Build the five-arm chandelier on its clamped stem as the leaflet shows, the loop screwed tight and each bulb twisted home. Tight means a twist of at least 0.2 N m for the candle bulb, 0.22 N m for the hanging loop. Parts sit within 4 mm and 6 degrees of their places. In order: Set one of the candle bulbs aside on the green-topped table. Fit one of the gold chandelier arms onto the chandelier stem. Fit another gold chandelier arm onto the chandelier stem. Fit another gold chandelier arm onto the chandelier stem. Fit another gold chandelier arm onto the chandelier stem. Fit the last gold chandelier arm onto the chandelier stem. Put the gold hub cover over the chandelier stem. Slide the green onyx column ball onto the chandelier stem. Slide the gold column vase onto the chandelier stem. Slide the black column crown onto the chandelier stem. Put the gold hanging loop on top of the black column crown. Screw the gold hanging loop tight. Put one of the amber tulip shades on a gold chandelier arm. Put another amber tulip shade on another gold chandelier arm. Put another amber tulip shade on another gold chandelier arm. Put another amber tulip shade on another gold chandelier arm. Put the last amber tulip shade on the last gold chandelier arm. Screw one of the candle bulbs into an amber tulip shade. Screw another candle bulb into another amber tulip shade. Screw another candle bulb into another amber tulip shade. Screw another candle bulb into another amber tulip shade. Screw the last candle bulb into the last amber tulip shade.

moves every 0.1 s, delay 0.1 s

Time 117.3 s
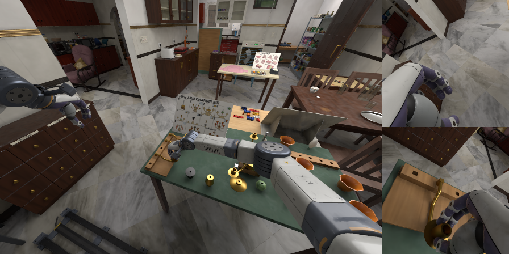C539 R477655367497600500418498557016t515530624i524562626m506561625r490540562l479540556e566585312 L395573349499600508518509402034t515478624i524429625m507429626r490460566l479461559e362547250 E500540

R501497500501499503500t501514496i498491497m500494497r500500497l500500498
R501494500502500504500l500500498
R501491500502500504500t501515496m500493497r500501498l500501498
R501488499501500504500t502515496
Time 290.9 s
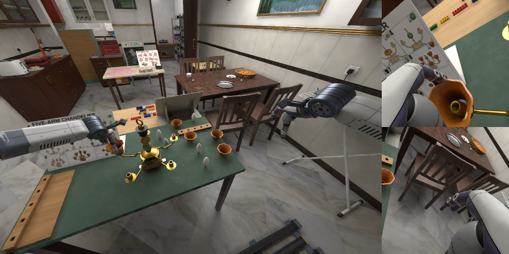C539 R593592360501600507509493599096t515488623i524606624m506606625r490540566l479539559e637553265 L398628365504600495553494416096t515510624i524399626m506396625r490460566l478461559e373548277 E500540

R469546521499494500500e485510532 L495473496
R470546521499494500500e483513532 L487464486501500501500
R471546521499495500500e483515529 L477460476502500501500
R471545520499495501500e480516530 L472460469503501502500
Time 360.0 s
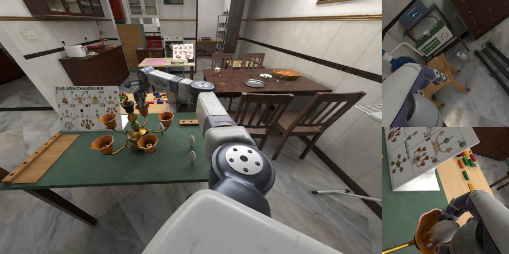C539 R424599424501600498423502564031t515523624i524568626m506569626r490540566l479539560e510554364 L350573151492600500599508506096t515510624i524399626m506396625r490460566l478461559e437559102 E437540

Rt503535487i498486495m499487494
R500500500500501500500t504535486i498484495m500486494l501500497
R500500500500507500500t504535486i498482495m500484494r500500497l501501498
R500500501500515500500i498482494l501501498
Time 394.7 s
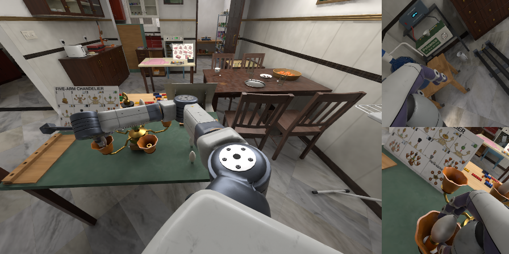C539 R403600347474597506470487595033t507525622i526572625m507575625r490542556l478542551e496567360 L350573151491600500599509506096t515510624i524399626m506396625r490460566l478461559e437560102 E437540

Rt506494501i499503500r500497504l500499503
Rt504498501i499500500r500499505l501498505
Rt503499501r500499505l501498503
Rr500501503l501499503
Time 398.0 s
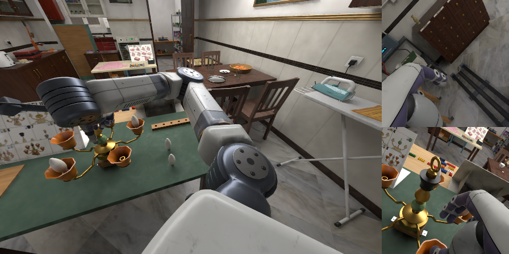C539 R423570327474596506470487595046t515516624i524578625m507578625r490540566l479539560e498542361 L350573151492600500599508506096t515510624i524399626m506396625r490460566l478461559e437560102 E437540

B513515420
B512517419
B512518418
B511518419
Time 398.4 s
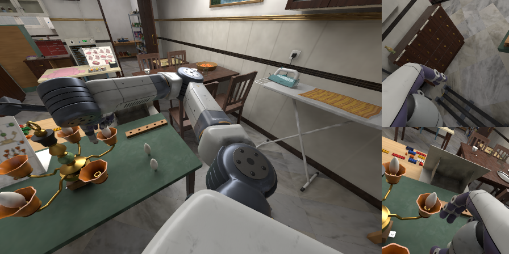C539 R423570327474596506470487595046t515516624i524578625m507578625r490540566l479539560e494543361 L350573151492600500600508506096t515510624i524399626m506396625r490460566l478461559e442560101 E437540

B509518421
B508518424
B507517428
B505516432
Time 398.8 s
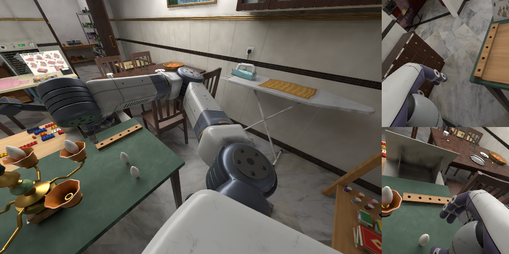C539 R423570327474596506470487595046t515516624i524578625m507578625r490540566l479539560e498543361 L350573151492600500600508506096t515510624i524399626m506396625r490460566l478461559e437560102 E437540

B503514438
B502512445
B502511453
B501509460
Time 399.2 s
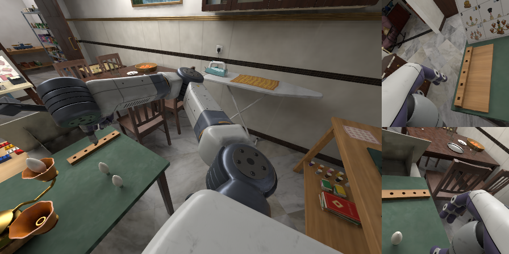C539 R423570327474596506470487595046t515516624i524578625m507578625r490540566l479539560e498543361 L350573151492600500599508506096t515510624i524399626m506396625r490460566l478461559e437560102 E437540

B500507470
B500505480
B500503489
hold
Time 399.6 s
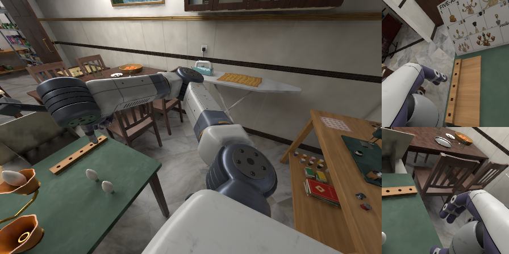C539 R423570327474596506470487595046t515516624i524578625m507578625r490540566l479539560e498543361 L350573151492600500599508506096t515510624i524399626m506396625r490460566l478461559e437560102 E437540

hold
hold
hold
E501500
E513500
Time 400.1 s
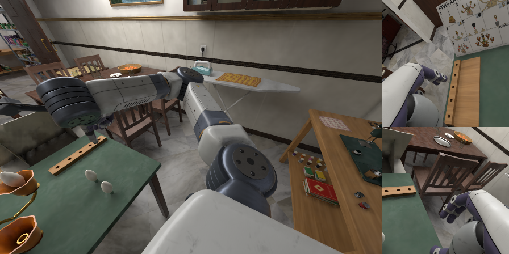C539 R423570327474596506470487595046t515516624i524578625m507578625r490540566l479539560e498542361 L350573151491600500599509506096t515510624i524399626m506396625r490460566l478461559e437560102 E437540

E537501
E570503
E602504
E629505
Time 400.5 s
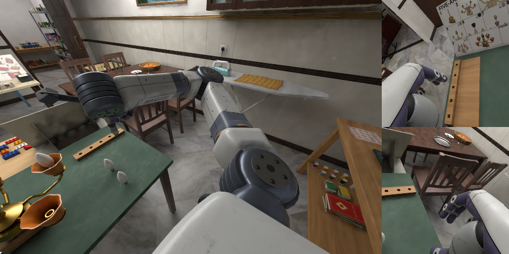C540 R449570343476596512494487599046t515516624i524578625m507578625r490540566l479539560e530542358 L336573189492600502598509482096t515510624i524399626m506396625r490460566l478461559e409559121 E451540

E646506
E652506
E647506
E631505
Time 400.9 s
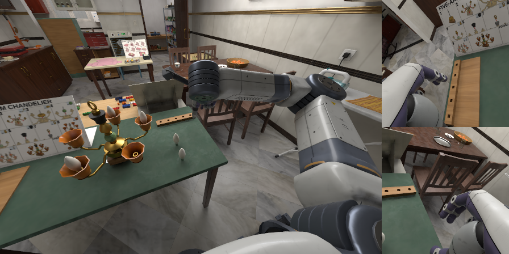C541 R528569352488596524554487583046t515516624i524578625m507578625r490540566l479539560e602542316 L345572296494600506568508427096t515510624i524399626m506396625r490460566l478461559e364559198 E488542

E605504
E572502
hold
hold
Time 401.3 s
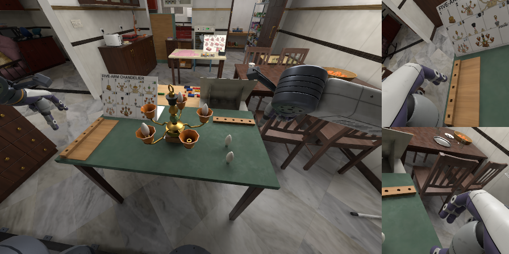C542 R572569334497596526581487557046t515516624i524578625m507578625r490540566l479539560e627541273 L381572349497600508536508407096t515510624i524399626m506396625r490460566l478461559e362559251 E509542

hold
hold
hold
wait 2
R498507506499494499500t500497500i500503500m500503500e502498497
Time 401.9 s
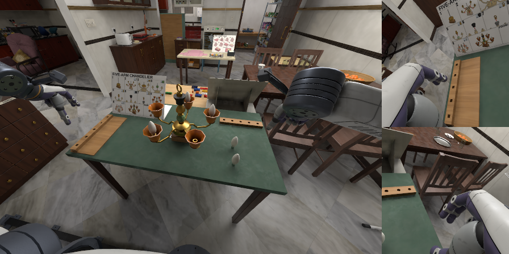C542 R574569332498596526582487556046t515516624i524578625m507578625r490540566l479539560e627541270 L384572351497600508534508406096t515510624i524399626m506396625r490460566l478461559e363559254 E511542

R496517512498487498500e503497494
R493529521496478497500e504504494
R490538528495471496500e504517497
R489543532494467495500e503525500
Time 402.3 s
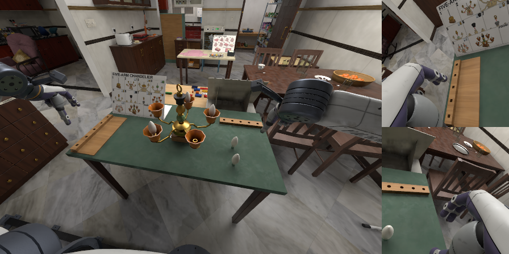C542 R570580340495598520562487578051t515514624i524580625m507580625r490540566l479539560e629544269 L384572351497600508534509406096t515510624i524399626m506396625r490460566l478461559e363559254 E511542

R488544533494466495500
R487544533494466495500
R487543533495466496500
R488543533495466496500
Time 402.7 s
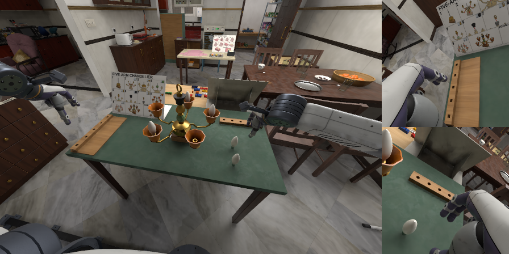C542 R565599354496600508516493598051t515514624i524580625m507580625r490540566l479539560e628552272 L384572351497600508534509406096t515510624i524399626m506396625r490460566l478461559e363559254 E511542

R488542531495468496500e487513517
R490534525496475497500e487507517
R493523517498482498500
R497511509
